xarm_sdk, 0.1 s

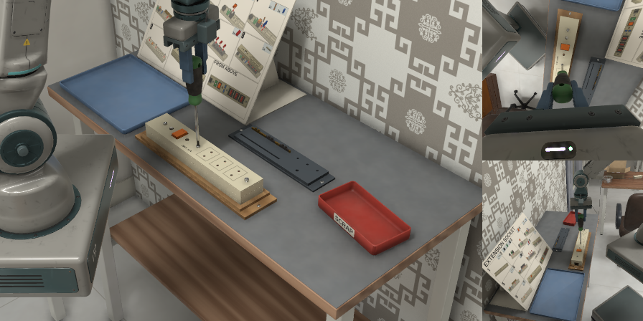R 326 269 224, 0 -1 -100, 56 83 -1, 31. Base. Camera 434 -976 951, -1 80 -60, 100 1 -1
arm.set_servo_cartesian([326.2, 269.2, 224.1, -179.7, 0.2, 145.8])
arm.set_gripper_position(238)
base.move(0.0, 0.0, 0.0)

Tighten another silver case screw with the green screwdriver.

arm.set_servo_cartesian([327.5, 269.5, 220.0, -180.2, 0.1, 114.8])
arm.set_gripper_position(167)
